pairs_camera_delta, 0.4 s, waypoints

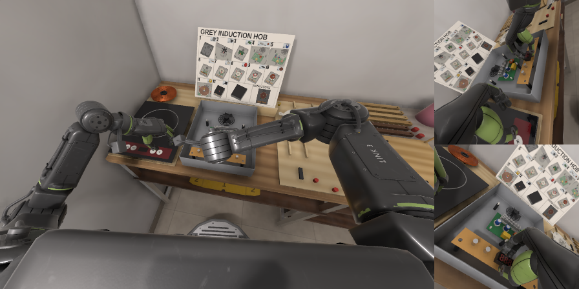R 1 33 554, -1 58 82, 19 -80 57, 14, tips 14 33 124, 23 62 125, 5 62 125, -10 43 56, -22 42 51. L -204 -1 546, 1 55 84, -83 47 -29, 37, tips 15 -21 124, 23 -73 125, 7 -72 125, -10 -40 66, -22 -39 60. Base. Head 3 55. Camera 555, 0 -57 -82

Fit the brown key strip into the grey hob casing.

R: position x=+0 y=+5 z=+6 rotation rx=+0.0 ry=+0.0 rz=-0.1 grip=-14 thumb thumb_x=+3 thumb_y=+29 thumb_z=-12 index index_x=-1 index_y=-15 index_z=-6 middle middle_x=+0 middle_y=-15 middle_z=-7 ring ring_x=+0 ring_y=-1 ring_z=+0 little little_x=+0 little_y=+0 little_z=+0 | L: position x=+0 y=+0 z=+0 rotation rx=+0.1 ry=+0.3 rz=+0.4 grip=+1 thumb thumb_x=+0 thumb_y=+0 thumb_z=+0 index index_x=+0 index_y=-1 index_z=+0 middle middle_x=+0 middle_y=+0 middle_z=+0 ring ring_x=+0 ring_y=+0 ring_z=+0 little little_x=+0 little_y=+0 little_z=+0 | base forward=+0 left=+0 turn_left=+0.0
